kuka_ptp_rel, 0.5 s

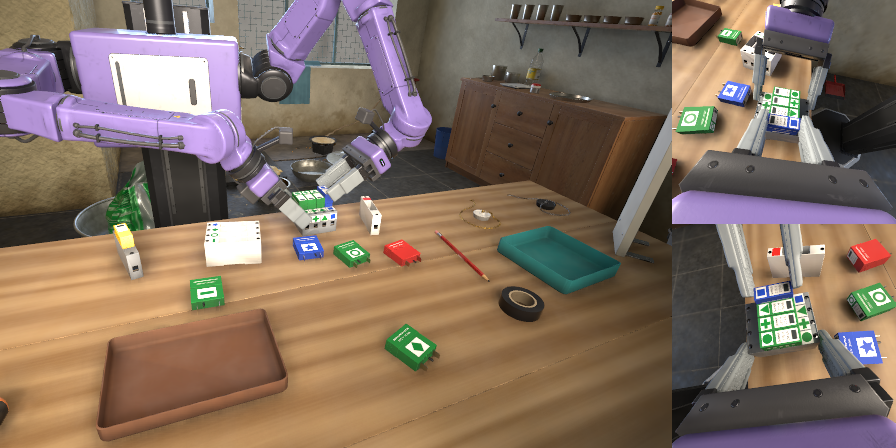R joints 87 -2 86 79 91 54 -41, 413 257 38, -12 66 -74, 98 18 0, 89. L joints 156 24 -33 114 67 -84 57, 400 328 77, 15 -80 -59, -98 -18 0, 44. Torso joints 624. Camera 1096 146 382, -85 25 -47, 24 97 7

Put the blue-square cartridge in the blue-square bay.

R: PTP_REL {A1 -0.09, A2 -0.32, A3 0.05, A4 -0.67, A5 0.23, A6 0.26, A7 -0.48}
R: GRIP(78.0)
L: PTP_REL {A1 -1.93, A2 1.18, A3 0.85, A4 -0.78, A5 -0.16, A6 1.14, A7 -1.26}
L: GRIP(30.0)
